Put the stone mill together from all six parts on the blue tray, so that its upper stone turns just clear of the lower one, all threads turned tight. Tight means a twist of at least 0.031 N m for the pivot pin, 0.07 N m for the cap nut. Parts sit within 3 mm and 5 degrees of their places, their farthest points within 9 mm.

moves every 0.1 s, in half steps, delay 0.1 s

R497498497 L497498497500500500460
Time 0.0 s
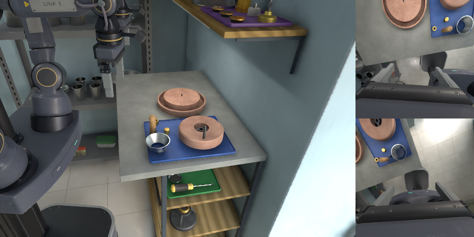C535 R457584411500600500495500400110e379528406 L446587507500600500495500400110e370521489

R493502486 L502504490500494500460
R488510468 L509514480500484500460
R481518445 L521530463500468500460
R475522425 L533546447500452500460
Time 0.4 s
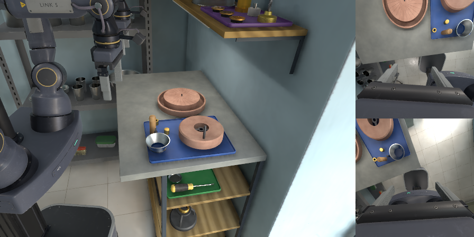C535 R456585407500600500495500400110e378528405 L447589504500600500503500400083e370521489

R473526415 L543564429500438500464
R472526412 L552574418501426498500
R471526414 L555578413501418498500
R469528413 L557582407500414500500
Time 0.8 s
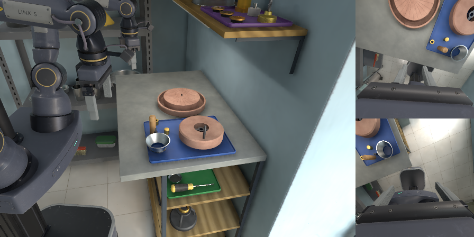C535 R451591390500600500495500400110e374524397 L457603490500600500548500412040e380522492

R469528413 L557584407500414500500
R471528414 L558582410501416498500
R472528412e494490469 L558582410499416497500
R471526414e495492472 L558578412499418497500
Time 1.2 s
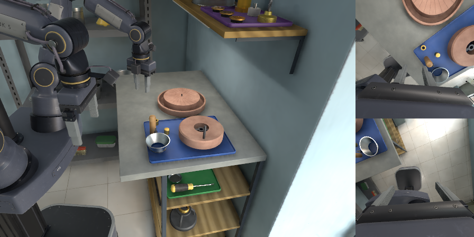C535 R445597372500600500495500400110e370521389 L470621471499600501590501456040e401525494

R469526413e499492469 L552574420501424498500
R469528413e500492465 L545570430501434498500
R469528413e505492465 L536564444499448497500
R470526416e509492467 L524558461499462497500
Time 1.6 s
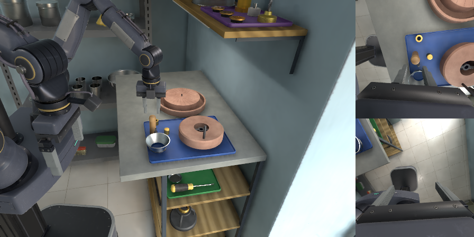C535 R439603354500600501495501400110e370519382 L480636455499600500600501505040e423532486

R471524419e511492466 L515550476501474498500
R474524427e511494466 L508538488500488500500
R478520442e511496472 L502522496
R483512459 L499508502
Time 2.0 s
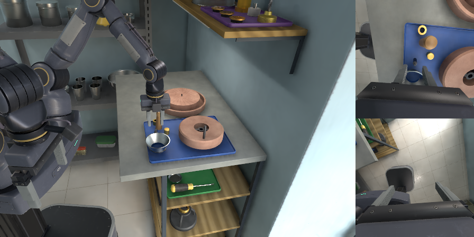C535 R433609337500600500495500400110e372518374 L483646450499600500598501521040e432536481

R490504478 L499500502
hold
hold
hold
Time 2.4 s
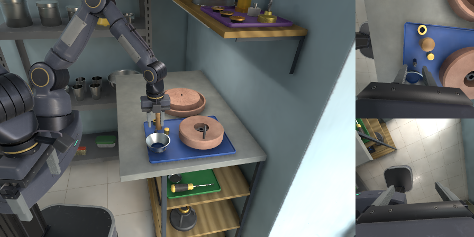C535 R432610333500600500495500400110e372517371 L483647450499600500598500521040e433537481

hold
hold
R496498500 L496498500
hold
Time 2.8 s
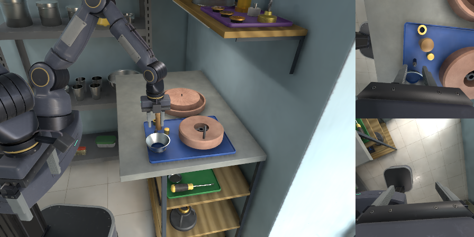C535 R432610333500600500495500400110e372517371 L483647450500600500598500521040e433537481

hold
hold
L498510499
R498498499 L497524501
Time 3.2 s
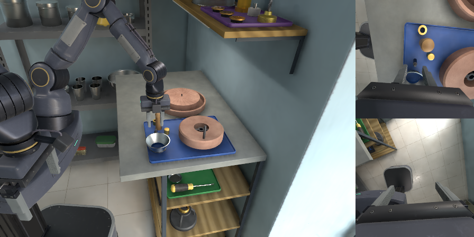C535 R432610333500600500495500400110e372517372 L483647450500600500598500521040e432537481

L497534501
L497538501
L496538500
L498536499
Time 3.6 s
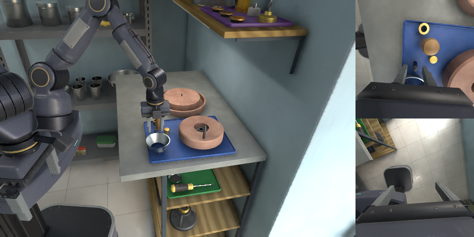C535 R432610333500600500495500400110e372517372 L483654450499600500598501521040e436539480

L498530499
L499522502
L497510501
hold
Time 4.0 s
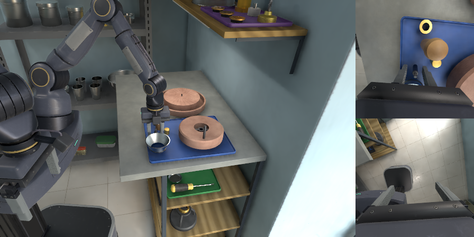C535 R432610333500600500495500400110e372517372 L483660451499600500598501521040e439542478

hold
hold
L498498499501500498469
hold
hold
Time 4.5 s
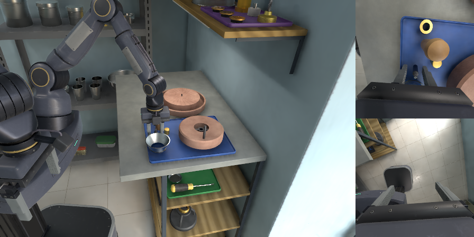C535 R432610333500600500495500400110e372517372 L483660450500600500598500521040e439542478

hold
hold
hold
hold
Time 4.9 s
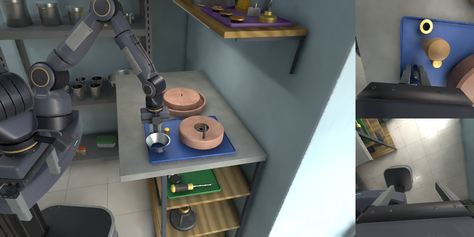C535 R432610333500600500495500400110e372517372 L483660450500600501598500521014e439542478

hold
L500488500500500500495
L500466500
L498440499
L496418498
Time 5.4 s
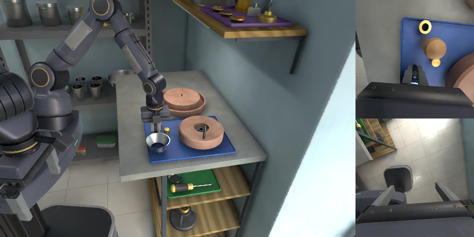C535 R432610333500600500495500400110e372517372 L483657450500600501598500521013e438541478

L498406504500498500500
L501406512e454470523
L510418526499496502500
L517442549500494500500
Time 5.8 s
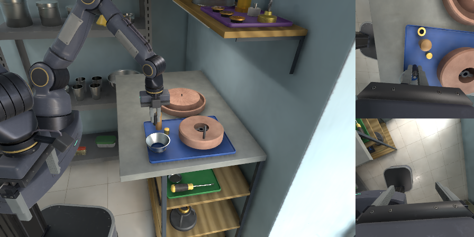C535 R432610333500600500495500400110e372517372 L483639451500600500598499522013e428534482

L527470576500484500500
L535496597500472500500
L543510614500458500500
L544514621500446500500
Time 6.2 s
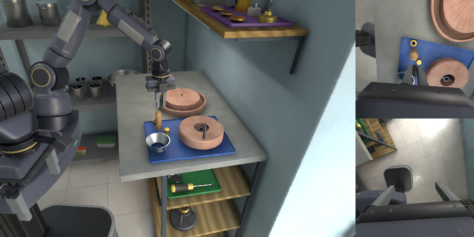C535 R432610333500600500495500400110e372517371 L489632466500600500594500533013e425533487

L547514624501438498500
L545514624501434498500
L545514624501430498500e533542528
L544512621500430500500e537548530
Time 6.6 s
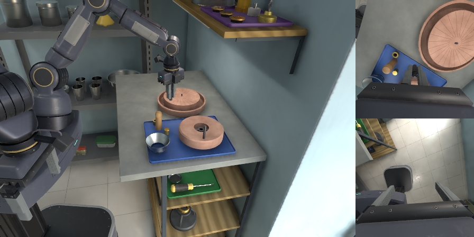C535 R432609333500600500495500400110e372517372 L499635492500600500572500569013e430538492

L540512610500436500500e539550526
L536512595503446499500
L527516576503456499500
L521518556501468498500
